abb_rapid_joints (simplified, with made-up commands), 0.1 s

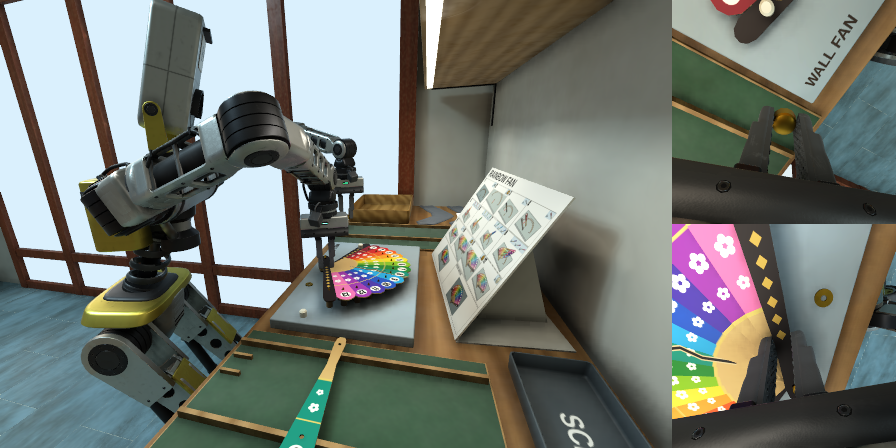R joints 115 23 -118 106 -71 68 -16, 402 -69 888, 0 0 -100, -100 0 0, 15. L joints 122 36 -126 92 116 -75 131, 482 198 938, 0 0 -100, -100 6 0, 20. Torso joints 333. Base. Camera 389 -778 1186, 6 96 -27, 100 -7 -4
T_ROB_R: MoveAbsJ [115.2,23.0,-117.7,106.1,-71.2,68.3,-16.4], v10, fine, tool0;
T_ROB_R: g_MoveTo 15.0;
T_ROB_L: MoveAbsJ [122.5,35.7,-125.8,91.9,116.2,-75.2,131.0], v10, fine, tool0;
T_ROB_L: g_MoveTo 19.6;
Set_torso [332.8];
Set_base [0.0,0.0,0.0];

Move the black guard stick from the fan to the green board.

T_ROB_R: MoveAbsJ [115.7,23.3,-117.3,106.3,-70.7,68.9,-16.5], v20, fine, tool0;
T_ROB_R: g_MoveTo 0.2;
T_ROB_L: g_MoveTo 0.4;
Set_base [-0.1,0.0,0.0];
